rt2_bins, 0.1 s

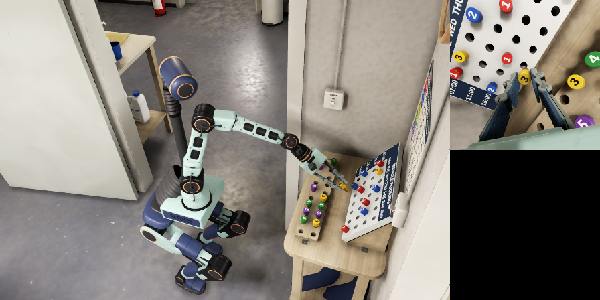R 661 122 879, 78 0 -63, -45 -71 -54, 24. Base. Camera 748 -1003 2115, -34 65 -68, 92 38 -10

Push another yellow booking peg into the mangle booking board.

0 128 129 127 129 125 128 255 128 128 128
